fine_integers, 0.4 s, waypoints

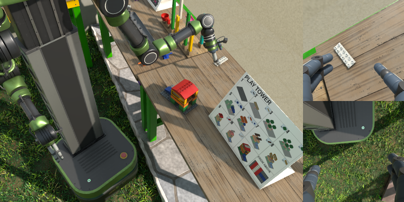R 72 -221 660, 0 0 -100, 100 0 0, 126, tips 0 -75 146, 12 74 147, -12 74 147. L 275 760 861, 18 49 -85, 67 -69 -26, 79, tips 0 49 146, 12 -48 147, -12 -47 147. Base. Camera 934 -284 1942, -47 40 -79, 64 77 0
7199,-22147,65961,-22195,-22207,-6,12610,0,-7486,14559,1151,7368,14672,-1152,7368,14672,27536,76029,86067,-25157,-9217,-4910,7924,0,4884,14556,1152,-4751,14699,-1152,-4750,14701,0,0,0

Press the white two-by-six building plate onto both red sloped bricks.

7219,-22169,65953,-22197,-22210,7,12610,0,-7483,14560,1152,7361,14675,-1151,7361,14675,26463,80872,84153,-24937,-18149,-1188,7944,0,4948,14582,1152,-4735,14710,-1151,-4733,14713,27,-38,-1
